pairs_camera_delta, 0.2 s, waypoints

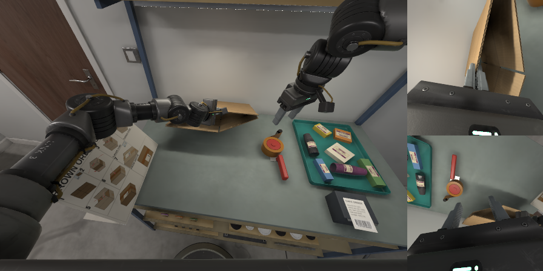R 277 -60 536, -5 57 82, -91 32 -27, 60. L 71 -121 757, 49 -20 85, -9 95 28, 3. Base. Head 0 49. Camera 1584, 0 -65 -76

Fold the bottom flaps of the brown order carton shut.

R: position x=+0 y=+0 z=+0 | L: position x=-4 y=-21 z=-33 rotation rx=-5.5 ry=-0.6 rz=+0.5 grip=-2
